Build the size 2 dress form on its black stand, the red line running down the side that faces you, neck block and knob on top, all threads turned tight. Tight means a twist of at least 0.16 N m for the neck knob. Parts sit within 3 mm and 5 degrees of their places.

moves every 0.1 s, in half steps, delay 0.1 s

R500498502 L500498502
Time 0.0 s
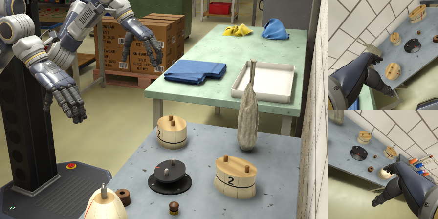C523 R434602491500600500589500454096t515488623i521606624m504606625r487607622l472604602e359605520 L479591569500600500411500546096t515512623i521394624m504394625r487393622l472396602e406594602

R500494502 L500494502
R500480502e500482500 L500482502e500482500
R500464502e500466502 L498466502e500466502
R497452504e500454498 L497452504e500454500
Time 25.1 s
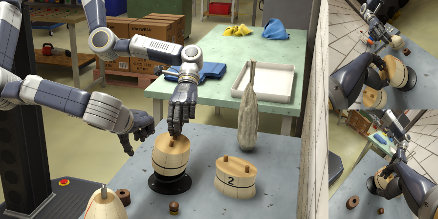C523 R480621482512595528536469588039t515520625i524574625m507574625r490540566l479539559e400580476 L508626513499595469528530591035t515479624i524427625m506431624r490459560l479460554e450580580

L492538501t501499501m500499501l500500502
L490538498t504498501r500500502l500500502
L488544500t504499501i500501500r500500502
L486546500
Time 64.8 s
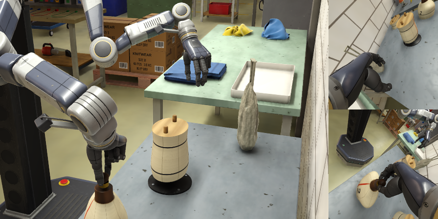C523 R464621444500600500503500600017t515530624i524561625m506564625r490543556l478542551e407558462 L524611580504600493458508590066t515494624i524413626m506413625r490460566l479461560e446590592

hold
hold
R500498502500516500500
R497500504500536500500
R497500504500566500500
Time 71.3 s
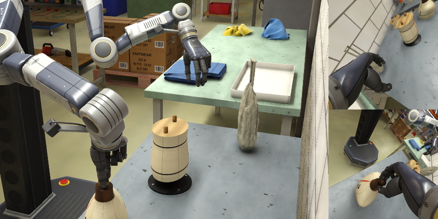C523 R464623446500600500496500600020t515528624i523564625m506563625r490540566l479539559e409559462 L524611580504600493458508590066t515494624i524413626m506413625r490460566l479461560e446590592

R498500502500582500500t500505499i500498499m500497499e418534505
R498498502500592500500t501513496i499496498m500493497r500500497l500500497
R498498502500594500500t502519494i499493497m499489496
R499498504500594500500m499490496r500500497e411550536
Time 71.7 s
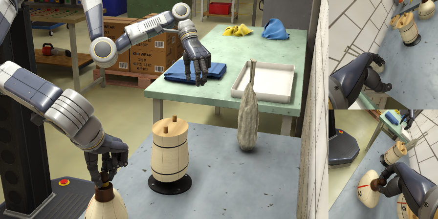C523 R464623446500600500558500582016t515531624i524562625m506562625r490540563l479540557e390568465 L524611580504600493458508590066t515494624i524413626m506413625r490460566l479461560e446590592

R499498504500594500500i499491497m499489495r500500497l501501498
R499498504500594500500t502518494m500489496l501501498
R499498504500594500500t502516495i498493498m500491497r500500497l501501498
R499498504500594500500t503518494i498492498m500490497r500500497l500500498e456542560
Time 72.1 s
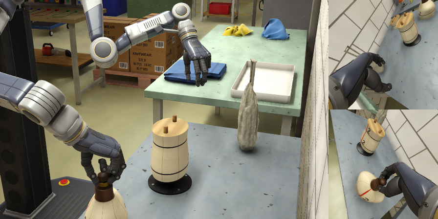C523 R464623446500600500594500533015t515531624i524561625m506561625r490540561l479540555e378576473 L524611580504600493458508590066t515494624i524413626m506413625r490460566l479461560e447590592

R499498504500592500500l500500498
R500498502500588500500r500501497l500500498
R500498502500580500500m500491496l500501498
R500498502500564500500
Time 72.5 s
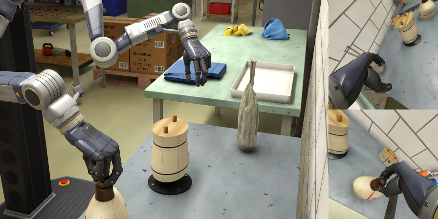C523 R464623446501600500592500461015t516531624i524561625m506560625r490541557l479541552e372588490 L524611580504600493458508590066t515494624i524413626m506413625r490460566l479461560e446590592

R498498502500546500500
R498496500500526502500t501515495i498493497m500492496r499501499l500501499
Rt501512496i499494498m500494497
Rr500501499
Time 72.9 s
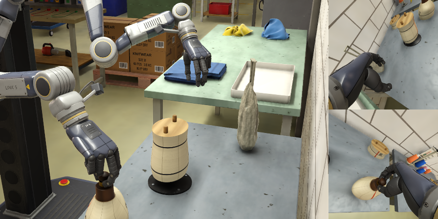C523 R464623446500600500581500441015t516530624i524561625m506560625r490542556l478542551e374591494 L524611580504600493458508590066t515494624i524413626m506413625r490460566l479461560e446590592

Rr500502499
hold
hold
R499488504
R499476504
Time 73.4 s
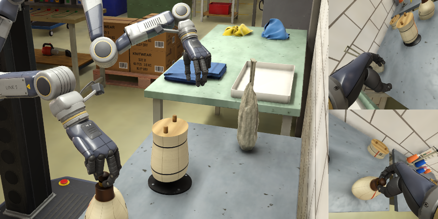C523 R464623446500600500581500441016t516530624i524561625m506561625r490543555l478542551e374591494 L524611580504600493458508590066t515494624i524413626m506413625r490460566l479461560e446590592

R501458506
R504442511e503482470
R511426520500502500500t500515496i498493498m499493497e508478461
R518416529500504500500t501517495i498492498m499492497e520476455
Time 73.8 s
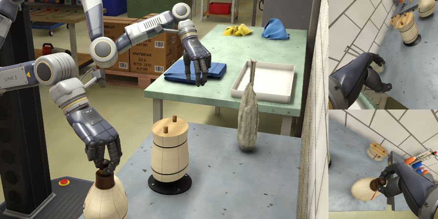C523 R466612448500600500581500441015t516531624i524562625m506560625r490543555l478542551e375588488 L524611580504600493458508590066t515494624i524413626m506413625r490460566l479461560e446590592

R524404538500506500500t501518494i498491497m499491496e531470446
R531394546500508500500m500491496e544460438
R539392557500508500500e563452433
R546396568500510500500e581448436
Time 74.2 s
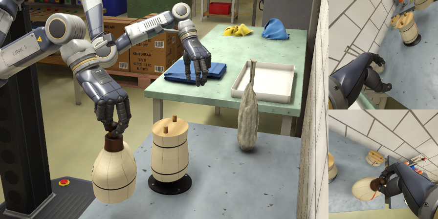C523 R472590457500600500577500437015t516531624i524562625m506560625r490543555l478542551e385580476 L524611580504600493458508590066t515494624i524413626m506413625r490460566l479461560e446590592

R550402577500512500500e600442445
R553408584500512500500e614436458
R557414588500514500500e626432474
R560422593500514500500e623414479
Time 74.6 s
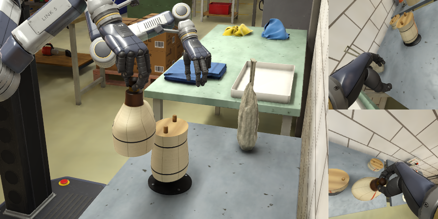C523 R484571475500600500571500430015t516531624i524562625m506560625r490543555l478542551e409566466 L524611580504600493458508590066t515494624i524413626m506413625r490460566l479461560e446590592

R558436590502514500500e606394483
R553452584502512500500e590394494
R547476574500512500500e572416506
R538498563500510500500e553438511
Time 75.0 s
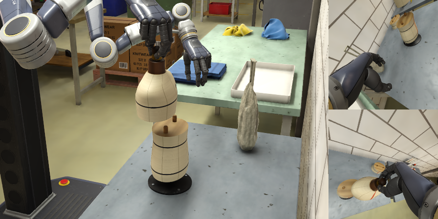C523 R495561491500600500565500424015t516531624i524562625m506560625r490543555l478542551e425549464 L524611580504600493458508590066t515494624i524413626m506413625r490460566l479461560e446590592

R530512551500508498500e540456515
R524520540500506498500e527470510
R516528527e513478504
R508532515500502500500e506484501
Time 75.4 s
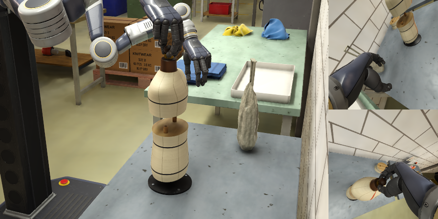C523 R502565501500600500561500420015t516531624i524562625m506560625r490543555l478542551e435539467 L524611580504600493458508590066t515494624i524413626m506413625r490460566l479461560e446590592

R501528506e497490495
R499522504e495496495
R498510502e495498495
hold
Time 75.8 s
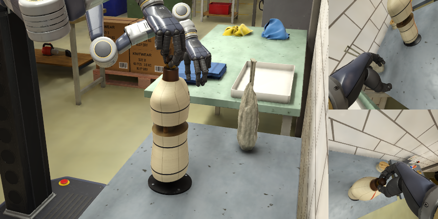C523 R503572502500600500560500420015t516531624i524562625m506560625r490543555l478542551e435536467 L524611580504600493458508590066t515494624i524413626m506413625r490460566l479461560e446590592

hold
hold
hold
hold
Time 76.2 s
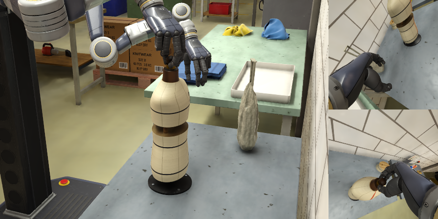C523 R503572502500600500560500420015t516531624i524562625m506560625r490543555l478542551e435536467 L524611580504600493458508590066t515494624i524413626m506413625r490460566l479461560e446590592

Rt500517494
hold
hold
hold
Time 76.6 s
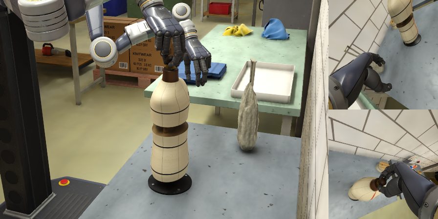C523 R503572502500600500560500420015t515531624i524562625m506561625r490543555l478542551e435536467 L524611580504600493458508590066t515494624i524413626m506413625r490460566l479461560e446590592

R498498502
R500500500500502500500
R500500498
R500500498500502500500
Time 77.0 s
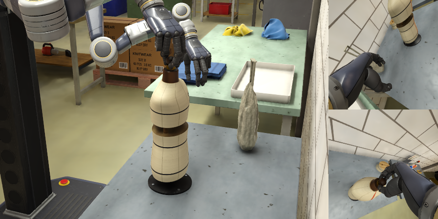C523 R503572502500600500559500420015t515531624i524562625m506561625r490543555l478542551e435536467 L524611580504600493458508590066t515494624i524413626m506413625r490460566l479461560e446590592

R498500498500504500500
hold
R500498500
R500500500
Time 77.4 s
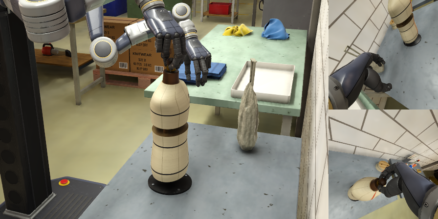C523 R503573501500600500558500418015t515531624i524562625m506561625r490543555l478542551e435537467 L524611580504600493458508590066t515494624i524413626m506413625r490460566l479461560e446590592

R498506502
R498510502
R498506502
hold
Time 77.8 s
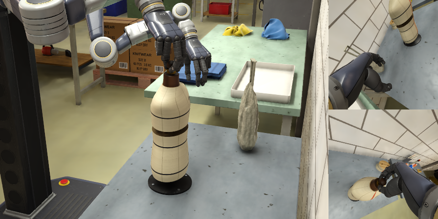C523 R503575501500600500558500418015t515531624i524562625m506561625r490543555l478542551e435538467 L524611580504600493458508590066t515494624i524413626m506413625r490460566l479461560e446590592

hold
R497504504
R497510508
R496514510
R496512510
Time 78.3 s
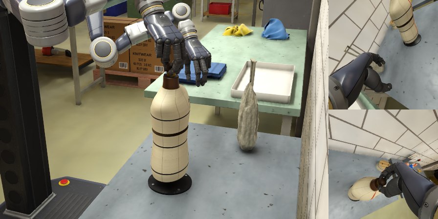C523 R503577502500600500558500418015t515531624i524561625m506561625r490543555l478542551e435539467 L524611580504600493458508590066t515494624i524413626m506413625r490460566l479461560e446590592

R495506505
hold
R498498502
hold
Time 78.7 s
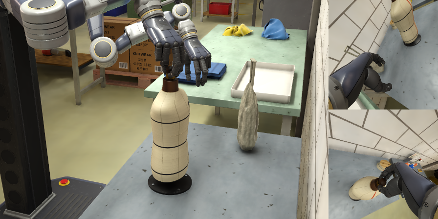C523 R503579503500600500558500418015t515531624i524561625m506560625r490543555l478542551e435540468 L524611580504600493458508590066t515494624i524413626m506413625r490460566l479461560e446590592

R498498502502502500500
R498498502502516500500e513488506
R498500502500534500500e530464515
R498500502500560502500e544444525
R496500501500580502500e554436539
